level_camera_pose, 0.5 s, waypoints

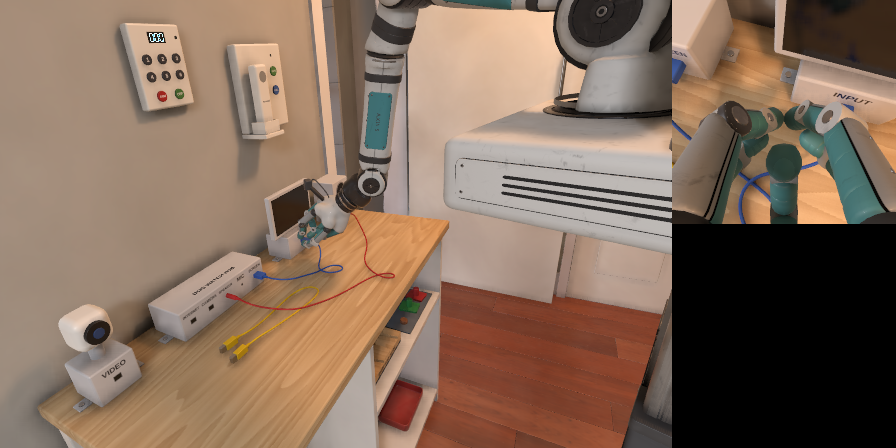R -117 427 925, -72 65 24, 67 57 47, 22, tips 0 -14 147, 14 -4 146, 12 18 146, 13 -17 94, -21 -6 147. Base. Camera 512, -3 39 92, 100 9 0
R471607481428565524567557547022t500500500i500500500m500500500r500500500l500500500 B500500500

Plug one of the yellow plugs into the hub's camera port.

R461600447441581491543540581023m501500500l499500500
